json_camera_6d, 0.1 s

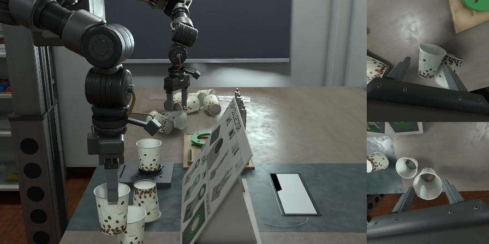R -143 130 921, -2 94 34, 15 34 -93, 68. L -24 -66 1817, 1 95 32, -60 27 -76, 80. Base. Camera 625, -1 -94 -33
{"right": {"position": [-0.143, 0.130, 0.921], "rotation": [0.988, -0.032, 0.151, 0.153, 0.341, -0.928], "gripper": 0.068}, "left": {"position": [-0.024, -0.066, 1.817], "rotation": [0.802, 0.183, -0.569, -0.598, 0.267, -0.756], "gripper": 0.080}, "base": [0.000, 0.000, 0.000]}

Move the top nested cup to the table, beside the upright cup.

{"right": {"position": [-0.142, 0.179, 0.920], "rotation": [0.992, -0.033, 0.124, 0.128, 0.326, -0.937], "gripper": 0.067}, "left": {"position": [-0.023, -0.066, 1.818], "rotation": [0.802, 0.184, -0.569, -0.598, 0.267, -0.756], "gripper": 0.080}, "base": [0.000, 0.000, 0.000]}
